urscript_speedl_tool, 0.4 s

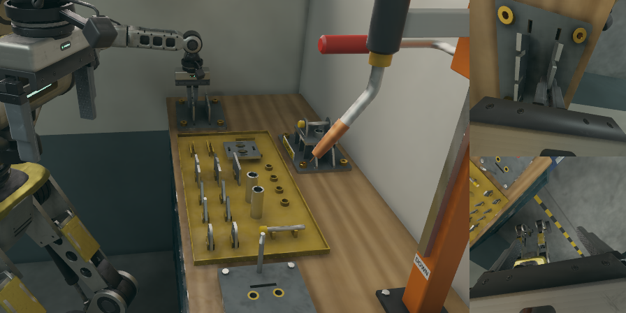R -204 258 500, 0 100 0, -27 0 -96, 110. L -116 608 1394, 0 100 0, -99 0 -14, 6. Base. Camera 653, 2 50 87, 100 -4 0

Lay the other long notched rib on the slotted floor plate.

speedl(in_tool([0.000, 0.000, 0.000, 0.00, 0.00, 0.00]), a=5) # right
rq_move(0) # right
speedl(in_tool([-0.002, -0.003, 0.017, 0.00, 0.00, 0.00]), a=5) # left
rq_move(255) # left
set_base([0.000, 0.000, 0.000])
